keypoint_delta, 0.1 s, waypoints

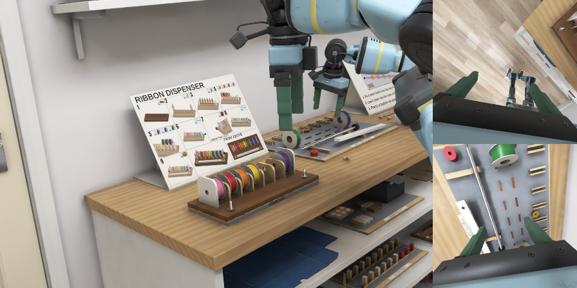R 351 405 1730, -14 98 15, -66 -20 72, 80. L 113 204 853, 0 100 0, 30 0 95, 110. Base. Camera 523, -2 28 96, 100 8 0

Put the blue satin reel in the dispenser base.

R537503566503501502506500505
